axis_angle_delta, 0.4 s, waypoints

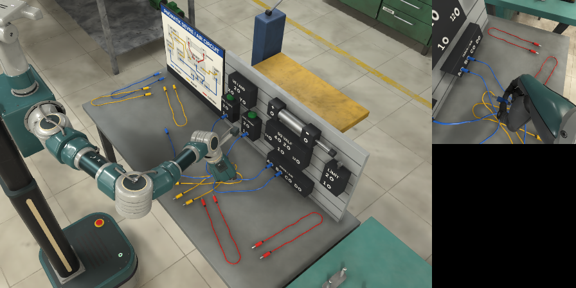R 527 -415 125, 42 45 -79, -1 -87 -50, 0, tips 18 35 106, 19 56 108, 7 45 63, -10 43 56, -21 42 51. Base. Camera -72 -1120 1277, 41 53 -74, 79 -61 0

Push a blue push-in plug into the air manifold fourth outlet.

position: 0.0 0.1 0.0; thumb: 0.2 1.7 -1.0; index: 0.4 -1.7 -1.1; middle: 0.0 0.0 0.0; ring: -0.1 0.0 0.0; little: 0.0 0.0 0.0
base: 0.0 -0.4 0.0
